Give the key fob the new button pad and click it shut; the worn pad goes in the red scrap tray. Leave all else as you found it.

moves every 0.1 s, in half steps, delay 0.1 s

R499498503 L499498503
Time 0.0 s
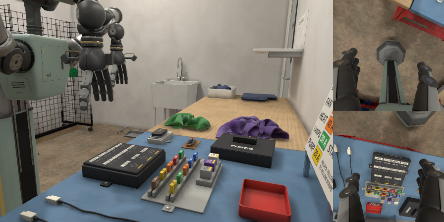C512 R449531424500600500510500599126t500425645i523574647m500574647r477574647e375444416 L442529547500600501489501401126t500576645i523426647m500426647r477426647e425442618

Ri500503499r500503499
Ri500511495r500511495
Ri500517491r500517491
Ri500519489r500519489
Ri500517489r500517489 L496500502
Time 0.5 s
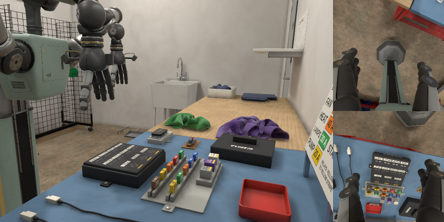C512 R450531424500600500510500599126t500425645i523585641m500574647r477585641e375444416 L442529547500600501489501401126t500576645i523426647m500426647r477426647e425442618

Ri500512491r500512491
Ri500509493r500509493
hold
hold
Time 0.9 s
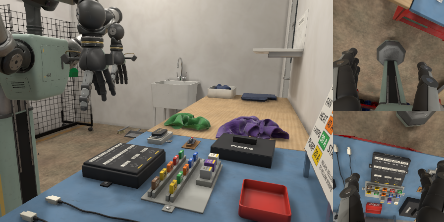C512 R450531424500600500510500599126t500424645i523601630m500574647r477601630e375444416 L442529547500600501489501401126t500576645i523426647m500426647r477426647e425442618

B503500498
B511500493
B521500486
B532500479
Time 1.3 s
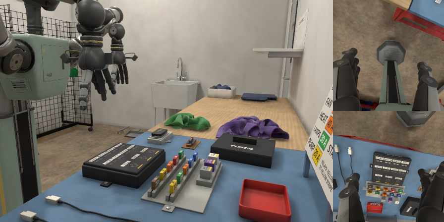C512 R450530423500600500512500599126t500424645i523603629m500574647r477603629e376444415 L444529545500600501488501401126t500576645i523426647m500426647r477426647e427442617

R504502500 B541499474
B547499470
B550499468
B551499466
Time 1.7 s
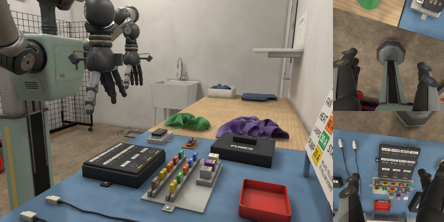C512 R459531411500600500520500598126t500424645i523603629m500574647r477603629e384444411 L464530534500600501479501402126t500576645i523426647m500426647r477426647e450442608

B551498466
B549498468
B543499472
B536499476
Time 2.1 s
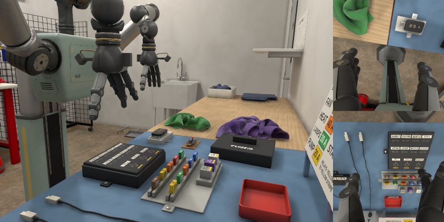C512 R467531397500600500529500596126t500424645i523603629m500574647r477603629e392444403 L484529518500600501470501405126t500576645i523426647m500426647r477426647e478442593

B527500482
B517500489
B507500495
hold
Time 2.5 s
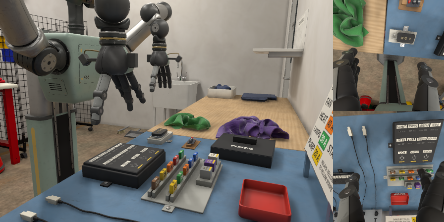C512 R471531389500600500534500594126t500424645i523603629m500574647r477603629e396444399 L493529509500600501465501406126t500576645i523426647m500426647r477426647e493442584

hold
hold
hold
hold
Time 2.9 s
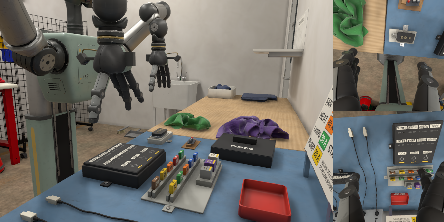C512 R470531389500600500534500594126t500424645i523603629m500574647r477603629e396444399 L493529510500600501465501406126t500576645i523426647m500426647r477426647e493442583

hold
hold
hold
R496498517503492492500t500503500m500497500 L499506498500490500500t500496500i500504500m500504500r500504500
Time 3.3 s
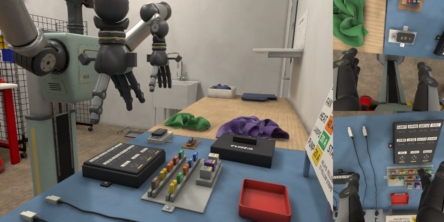C512 R471531389500600500534500594126t500424645i523603629m500574647r477603629e396444399 L493529510500600501465501406126t500576645i523426647m500426647r477426647e494442583

R493498531505484485500t500507500m500493500 L501516491500478500500t500493500i500507500m500507500r500507500
R490498539507480480500t500510500m500490500 L499520487500470500500t500490500i500510500m500510500r500510500
R488498544510478476500t500511500m500490500 L498522486500466500500t500489500i500510500m500510500r500510500
R489498546510476476500t500510499m500490499 L498524486502464499500t500490500i500510500m500510500r500510500
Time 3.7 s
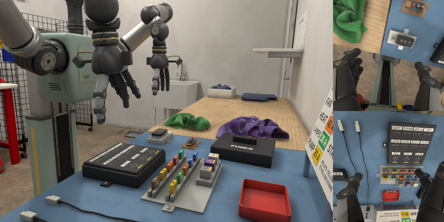C512 R470531396512599505522492597115t500432645i523603629m500565647r477603629e388448395 L493533507500600501482501402115t500568645i523435647m500435647r477435647e495444581

R489498546510476476500t500508500m500489500 L500524485502464499500t500492500i500511500m500511500r500511500
R491498547509476475500t500506500m500489500 L500522485500464500500t500494500i500511500m500511500r500511500
R489498548509474475500t500506500m500489500 L501524487500464500500t500494500i500511500m500511500r500511500
R489498546510474476500t500506499m500489498 L501524487500464500500t500494500i500511500m500511500r500511500
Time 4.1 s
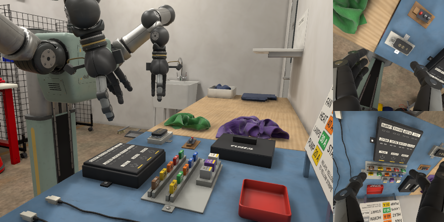C512 R468531406528595516501483599093t500441646i523603629m500552647r477603629e374459389 L493538503499600502510502400093t500559646i523448647m500448647r477448647e498447575

R489498546510476476500t500507499m500489494 L500522485500466500500t500493499i500504500m500504500r500504500
R489500548512476476500t500508499m500495498 L500524485500466500500t500492499i500504500m500504500r500504500e508514477
R491498547512476476500t500509500m500497497 L500524485500464500500t500491500i500503500m500503500r500503500
R491498547510474476500t500509497m500499498 L498524486500464500500t500499500i500502500m500502500r500502500
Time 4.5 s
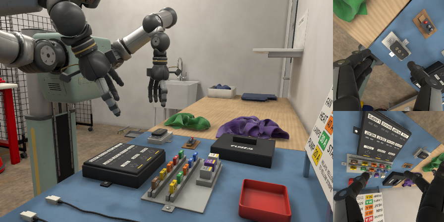C512 R466530415541587529480478595075t500449645i523603629m500541643r477603629e364479384 L494544500499600502536502407079t500551645i523455647m500455647r477455647e501451570

R491498547507474475500t500504499m500496499e514638488 L501524487500464500500t500492500i500507499m500507499r500507499
R491500547509476475500t500507501i500498502m500486497r500498502e516634498 L501522487501464502500t500499500i500501500m500501500r500501500e502506478
R489502548510476476500t500499502i500499500m500501500r500499500e508606508 L501522487501464502500t500496500e496496474
R489502546510476476500t500502498m500503500e497582514 L499522487500466500500e501504476
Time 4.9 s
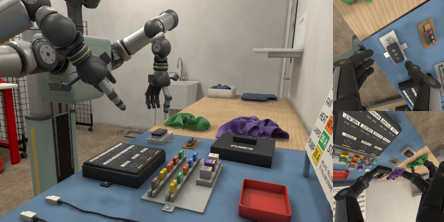C512 R465530425550575543458478588060t500456644i523602630m500534641r477602630e366508381 L494549496497600502560504420070t500547645i523459647m500459647r477459647e502454566

R492502549510474476500t500503500m500501500e489560515 L499524487500466500500
R499512555505474481500t500512499i500499500m500487497r500499500e484520509 L501522487500464500500
R507522560498472486500t500501497i500504496m500502500r500504496e482474499 L501522487502464499500
R514530566492472492500t500501500i500505496m500499500r500505496 L501522487502468499500
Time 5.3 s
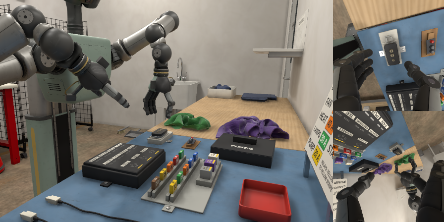C512 R464532437551565556438482577052t500461644i523597634m500531640r477597634e364521384 L494554492497600502579504439070t500545645i523458647m500458647r477458647e503457561

R519536566490472496500t500505499i500503498m500495499r500503498 L499520487500470500500
R521536561488474496500t500497497i500505495m500506500r500505495 L500516489500474500500
R519536557488478498500e542328498 L500512494500482500500
R517536558488478498500 L498510496500486500500
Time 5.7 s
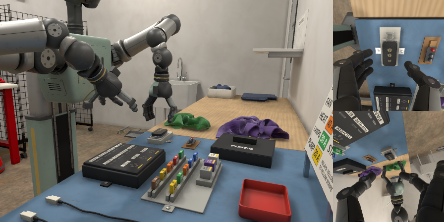C512 R468540450541569560423490563053t500462642i523600632m500533640r477600632e365497381 L495559489496600503590505457070t500545645i523458647m500458647r477458647e505461557

R522540564488474496500 L499506498499490498500
R527546571485470495500
R528552577486470497500 L499498503
R528554577488472496500
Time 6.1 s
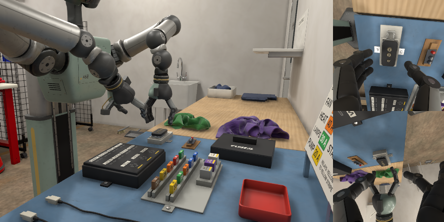C512 R473550464529574561411497546063t500459640i523602629m500540641r477602629e387467384 L495560488497600503593504463070t500545645i523458647m500458647r477458647e505462556

R522550564492482497500
R515546548
R509530527
hold
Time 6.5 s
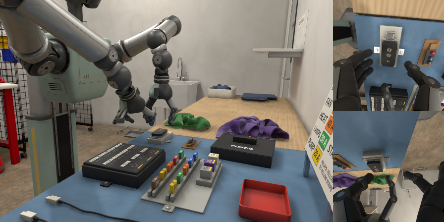C512 R478561477523576560407499536064t500458640i523602629m500540641r477602629e412461391 L495560489497600502593504463070t500545645i523458647m500458647r477458647e505462556

hold
R498498501
hold
hold
hold
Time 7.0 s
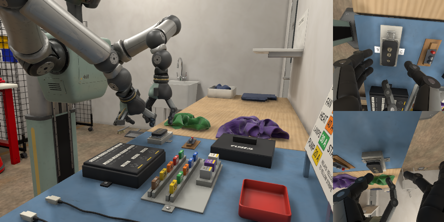C512 R478561477524576560407500537064t500458640i523602629m500540641r477602629e414462391 L495560488497600502593504463070t500545645i523458647m500458647r477458647e505462556

R499498503 L498498505
hold
hold
R507508523 L496520502i500501500m500501500r500501500
R515516541 L496542502t500496500i500504500m500504500r500504500
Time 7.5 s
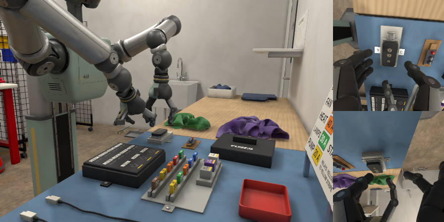C512 R478561477524576560407500537064t500458640i523602629m500540641r477602629e414462391 L494560489497600502593504463070t500545645i523458647m500458647r477458647e505462556

R517520545 L499546503498502501500i500505500m500505500r500505500
R513518536 L499538503t500496500i500505500m500505500r500505500
R506516526 L496528502500500500500t500496500i500505500m500505500r500505500
R502514514 L496520502t500495500i500505500m500505500r500505500
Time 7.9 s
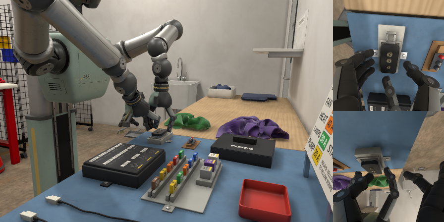C512 R481566485523576560407499537064t500458640i523602629m500540641r477602629e425463396 L494569489496600502592504462063t500542645i523462647m500462647r477462647e507468555

R499508507 L496510502i500505500m500505500r500505500
Lt500495500i500505500m500505500r500505500
Lt500495500i500505500m500505500r500505500
R499500503 L499498503t500495500i500505500m500505500r500505500
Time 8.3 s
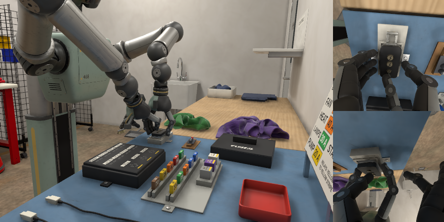C512 R482568487524576560407500537064t500458640i523602629m500540641r477602629e428464397 L494572489496600502592504462053t500538645i523467647m500467647r477467647e508470554

R499504503 Lt500495500i500506500m500506500r500506500
R499506503 Lt500494500i500506500m500506500r500506500
R498508501 Lt500494500i500506500m500506500r500506500
R498510501 Lt500494500i500506500m500506500r500506500
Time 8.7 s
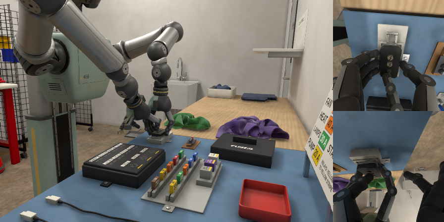C512 R482569487524576560407500537064t500458640i523602629m500540641r477602629e429465397 L494572489496600502592504462042t500533645i523473647m500473647r477473647e508470554

R498512501 Lt500499500i500501500m500501500r500502500
R496512502499502503500 L501496502t500489497i500505498m500505498r500505498
R496512502 L501494502t500480493i500509497m500509497r500509497
Rt500499501 L501492502t500472490i500513496m500513496r500513496
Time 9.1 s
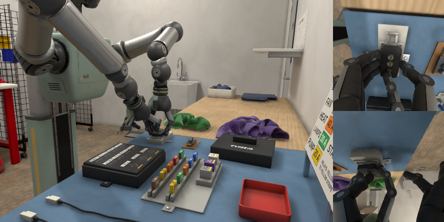C512 R482569487525576560407502537063t500459639i523602629m500540641r477602629e429465397 L494572489496600502592504462038t500532646i523475647m500475647r477476647e508470554

Lt500474490i500513496m500513496r500513496
Li500514496m500514496r500514496
L498498501t500475491
Rt500499502
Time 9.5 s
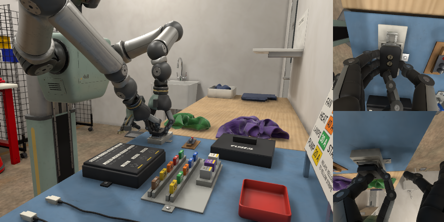C512 R482569488526576560407502537063t500459639i523602629m500540641r477602629e429465397 L494571489496600502592504462036t500529645i523476647m500476647r477476647e507469554

Rt500498502
hold
R496500502t500503496m500496495 L499498503
R498478501t500507491m500493491 L499494503
R499460503t500511490m500490491 L499486503
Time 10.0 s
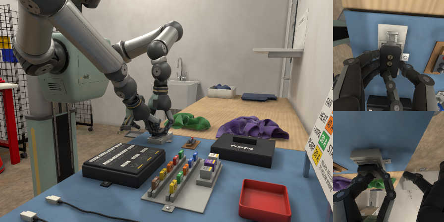C512 R482569487525576559407501537060t500460638i523602629m500537639r477602629e429465397 L494571489496600502592504462035t500529645i523476647m500476647r477476647e507469554

R497454503t500510492m500490494 L499476503
R496460502m500489497 L500468511e494478511
R496464502m500491499 L506464524500498500500e496474526
R491468484t500502500m500490499 L517468545500494500500
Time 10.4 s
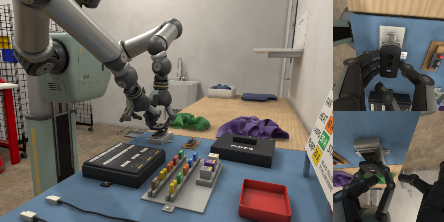C512 R482560487524576560407500538037t500471628i523602629m500525631r477602629e424459397 L494565490496600502592504462035t500529645i523476647m500476647r477476647e507466556

R478474453498500501500t500503501m500495500 L528474566500492500500
R466478428496500502500t500504501m500495500e411506463 L532478582500492500500
R458478415494500502500t500506501m500497500e398514462 L531480585500492500500
R454478411494500502500e394518468 L529480585500490500500
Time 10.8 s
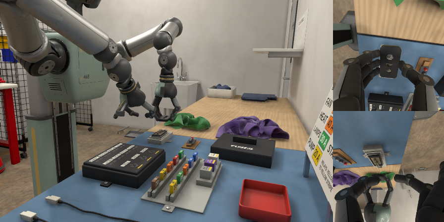C512 R477554475524578558407500538026t500474628i523602629m500518631r477602629e411458392 L501560504496600502594504467035t500529645i523476647m500476647r477476647e507462570

R456478410494498502500t500505500e396522474 L532480587500490500500
R458478409494498502500t500504500 L533482586502490499500
R459478411494500502500t500504500 L532482582502492499500e482492572
R459478413494500502500t500499500 L529484575500492500500e474480563
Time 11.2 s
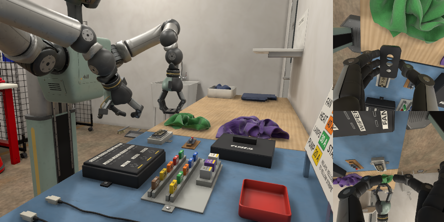C512 R467550455523580556407500537020t500479629i523602629m500516630r477602629e386464386 L508556522496600502597504475035t500529645i523476647m500476647r477476647e506462590

R461480421494500502500t500502499i500499501m500495498r500499501 L523486562500494500500e475480549
R470486443495500504500t500501500i500500501m500499500r500500501 L515490541502496499500
R487492473t500502499m500498499
R497498493t500505498i500497503m500495498r500497503 L502500506
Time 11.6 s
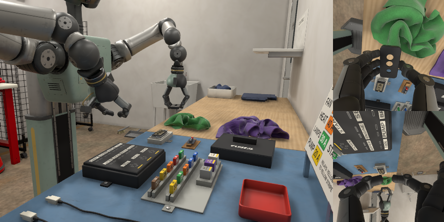C512 R460546441522581554407500537016t500480629i523603629m500514630r477603629e370473384 L512553533496600501598504478035t500529645i523476647m500476647r477476647e501458602

Rt500502500i500499500m500502501r500499500
Ri500500499r500500499
Ri500502498r500502498
hold
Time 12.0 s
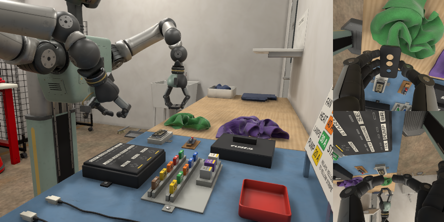C512 R461546440521582554407499537015t500483628i523601630m500515630r477601630e370473384 L512554534496600502598504479035t500529645i523476647m500476647r477476647e501458602

R496498502i500501500r500501500 L498496501
hold
L498498501
hold
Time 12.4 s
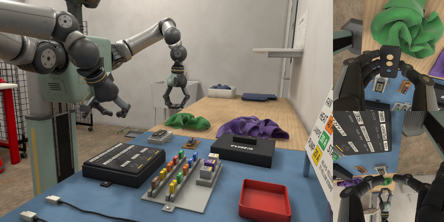C512 R460546440521582554407500537016t500482629i523603629m500516630r477603629e370473384 L512553533496600502598504479035t500529645i523476647m500476647r477476647e501458602

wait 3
R498498501502502499500
R499496498502504499500
R501496497504506498500
R505496496506506498500e495514498
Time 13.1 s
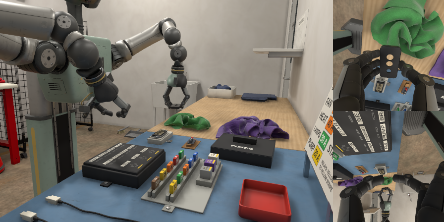C512 R460546440522581554408499539016t500482629i523603629m500516630r477603629e369474384 L512553533496600502598504478035t500529645i523476647m500476647r477476647e501458601

R507496495507508497500e490514498
R507496495508510499500e490520496
R507496497510512498500e487532495
R507496497512512497500e488536496
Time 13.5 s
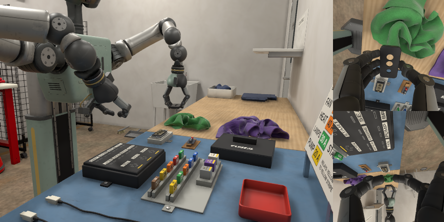C512 R462545439527578557410499544016t500482629i523603629m500516630r477603629e367479383 L512553533496600502598504478035t500529645i523476647m500476647r477476647e501458601

R511496500512512497500e491540495
R512496504514512496500e491544495
R513496505516510498500e496548495
R517496510519510499500e501552493
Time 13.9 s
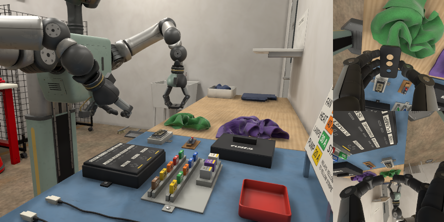C512 R465545438534572561415496552016t500482629i523603629m500516630r477603629e364488382 L512553533496600502598504478035t500529645i523476647m500476647r477476647e501458601

R520498516519508499500e508560494
R523496523521506498500e514564492
R525496529522506500500e523564493
R528494536520502500500e533566497
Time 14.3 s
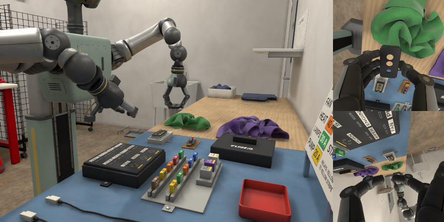C512 R470544441538561569418488556016t500482629i523603629m500516630r477603629e366500381 L512553533496600502598504478035t500529645i523476647m500476647r477476647e501458601

R530494546520498500500e546566496
R533490553520496500500e558564498
R534488562519494503500e565558501
R532488571517490504500e574546502
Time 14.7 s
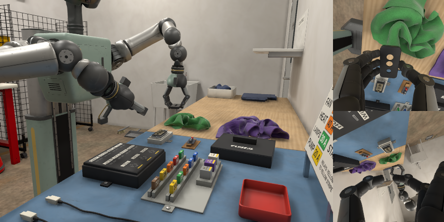C512 R477542450538550578418479553016t500482629i523603629m500516630r477603629e375514380 L512553533497600502598504478035t500529645i523476647m500476647r477476647e501458601

R530486576512488504500e584536504
R527484582510486504500e587528507
R525484585507482506500e595516510
R519486587502480506500e601504514
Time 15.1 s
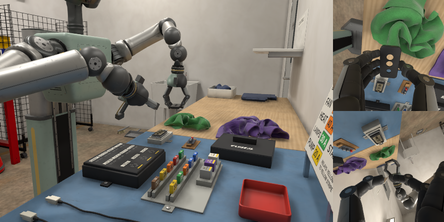C512 R484540467528542586414471543016t500482629i523603629m500516630r477603629e392522381 L512553533497600502598504478035t500529645i523476647m500476647r477476647e501458601

R512488592499480507500e603492518
R507492590492480508500e602482522
R502496588488478507500e602470527
R498500583485480506500e599456530
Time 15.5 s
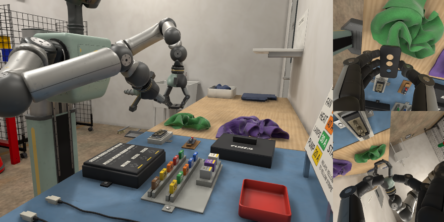C512 R488538486512544589411466529016t500482629i523603629m500516630r477603629e414521385 L512553533496600502598504479035t500529645i523476647m500476647r477476647e501458602

R492506575481482506500e590450534
R489510567476482506500e588438539
R490516558472482505500e584428545
R489522548469486504500e576426547
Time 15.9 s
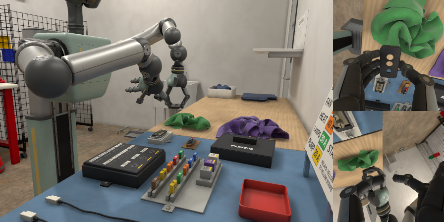C512 R486539503497557582409465520016t500482629i523603629m500516630r477603629e434510392 L512553534497600502598504478035t500529645i523476647m500476647r477476647e501458602

R490526534468490502500e559426549
R492528523466490501500e555420555
R496530510465492499500e546424553
R502528499464496497500e536420556 Lt500476492i500515495m500515495r500515495
